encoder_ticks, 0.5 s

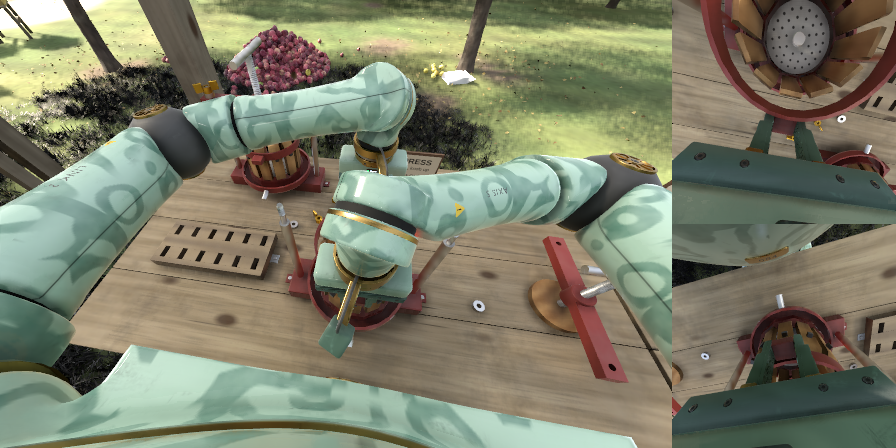R joints 86 10 -84 130 -140 125 75, 262 -3 1005, 2 0 -100, 0 100 0, 28. L joints 88 11 -80 90 122 -120 -61, 463 -4 1006, 1 -1 -100, 0 100 -1, 28. Torso joints 341. Base. Head 9 54. Camera 138 11 1367, 58 9 -81, 15 -99 0
3031,2157,1093,3524,456,3469,2905,28,3052,2168,1133,3069,3437,678,1353,28,341,0,0,2048,2147,2662

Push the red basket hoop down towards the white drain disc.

3022,2152,1084,3536,448,3467,2918,0,3045,2176,1126,3092,3431,687,1370,0,341,0,0,2048,2145,2662
